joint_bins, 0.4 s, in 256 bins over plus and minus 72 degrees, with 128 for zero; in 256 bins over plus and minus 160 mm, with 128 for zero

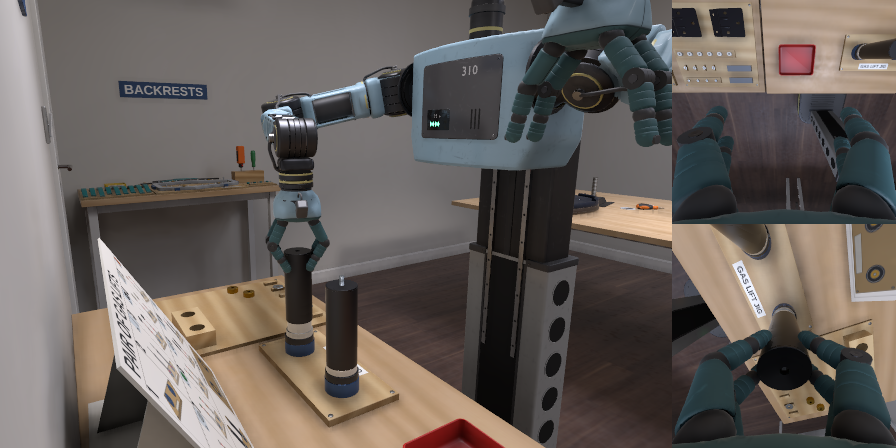R joints 77 31 -92 104 77 -85 94, 421 -70 178, -1 -1 -100, 94 -33 0, 25, tips 20 -19 130, 19 22 130, -19 24 130, -19 -23 131. L joints -37 87 67 126 106 -115 127, 320 372 412, 0 0 -100, 0 -100 0, 112, tips 19 66 131, 19 -66 131, -19 -66 131, -19 66 131. Torso joints 775. Base. Camera 758 632 416, -50 -84 -21, -86 51 0

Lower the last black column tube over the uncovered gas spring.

126 128 127 127 126 131 128 22 128 128 128 128 128 128 128 128 128 128 128 128 128 128 128 128 128 128 128 255 128 128 128 128 128 128 128 128 128 128 128 128 128 128 128 128
